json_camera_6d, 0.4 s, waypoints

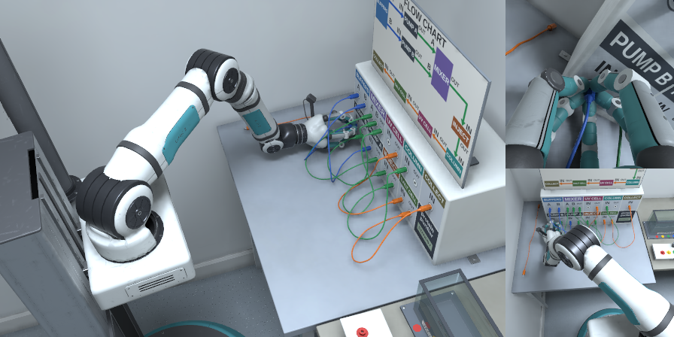R 293 -124 1636, 96 -15 22, 23 87 -44, 10, tips 0 -14 144, 14 -5 143, 7 11 143, -7 9 143, -12 -3 144. Camera 1170, -10 -69 -72
{"arm": {"position": [0.293, -0.124, 1.636], "rotation": [0.129, -0.471, -0.872, 0.231, 0.870, -0.436], "gripper": 0.010, "thumb": [0.000, -0.014, 0.144], "index": [0.014, -0.005, 0.143], "middle": [0.007, 0.011, 0.143], "ring": [-0.007, 0.009, 0.143], "little": [-0.012, -0.003, 0.144]}}

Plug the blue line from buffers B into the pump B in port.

{"arm": {"position": [0.286, -0.122, 1.635], "rotation": [0.126, -0.477, -0.870, 0.231, 0.867, -0.442], "gripper": 0.014, "thumb": [0.000, -0.016, 0.144], "index": [0.016, -0.005, 0.143], "middle": [0.008, 0.013, 0.143], "ring": [-0.008, 0.011, 0.143], "little": [-0.014, -0.004, 0.144]}}
